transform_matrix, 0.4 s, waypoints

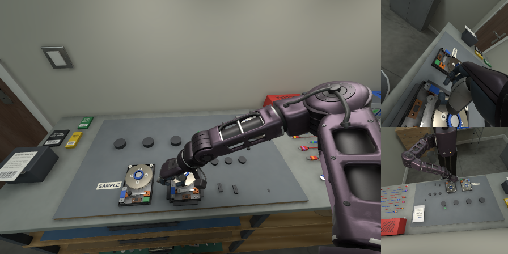R 378 40 890, -4 -2 -100, 13 99 -3, 10, tips 14 23 91, 15 54 92, 6 37 54, -9 35 48, -19 35 43. Base. Camera 134 -6 1368, 73 -4 -68, -5 -100 0
matrix: -0.991 0.131 -0.040 0.378 0.132 0.991 -0.024 0.040 0.036 -0.029 -0.999 0.890; gripper: 0.010; thumb: 0.014 0.023 0.091; index: 0.015 0.054 0.092; middle: 0.006 0.037 0.054; ring: -0.009 0.035 0.048; little: -0.019 0.035 0.043
base: 0.000 0.000 0.000

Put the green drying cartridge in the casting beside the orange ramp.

matrix: -0.820 0.571 -0.039 0.433 0.572 0.820 -0.013 0.015 0.025 -0.033 -0.999 0.896; thumb: 0.014 0.024 0.091; middle: 0.006 0.036 0.061; ring: -0.009 0.034 0.053; little: -0.017 0.033 0.049
base: 0.000 0.000 -0.001
